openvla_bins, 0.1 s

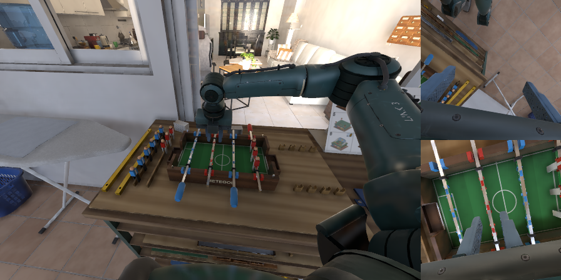R 15 -8 557, 4 60 80, 99 7 -9, 30. L -303 41 91, 0 79 61, -93 23 -30, 110. Base. Head -22 38. Camera 482, 0 -79 -61

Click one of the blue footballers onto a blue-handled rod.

110 133 125 128 128 128 69 128 128 128 128 128 128 255 128 128 128 128 128
